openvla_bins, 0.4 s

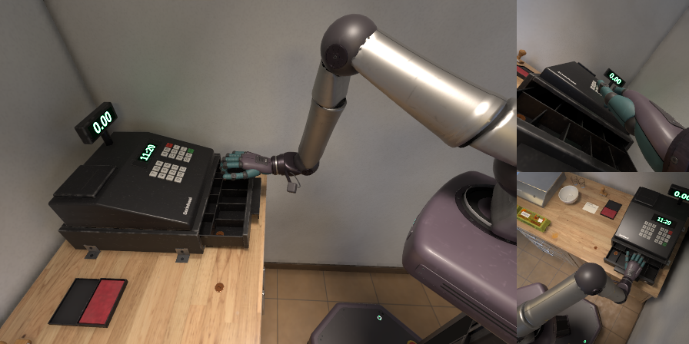R -83 27 773, -69 52 51, -72 -54 -43, 0, tips 65 96 80, 23 80 105, 5 84 111, -13 78 106, -32 69 91. Camera 651, -2 -75 -66

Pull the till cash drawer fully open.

141 164 147 128 128 128 0 128 128 128 128 128 128 128 128 128 128 128 128 128 128 128
